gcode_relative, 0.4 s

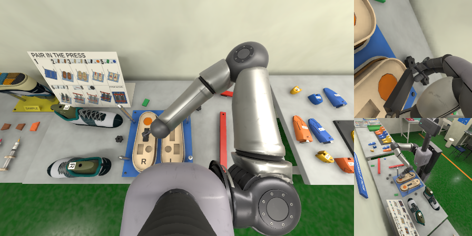R 340 29 894, 2 -23 -97, 100 3 1, 63, tips 14 2 105, 20 80 105, 6 77 105, -9 36 47. Base. Head 0 66. Camera 110 -1 1442, 41 0 -91, 0 -100 0

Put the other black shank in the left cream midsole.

G91 G1 X-31.3 Y-1.4 Z-22.8 A-0.3 B0.2 C-1.3 S48.6
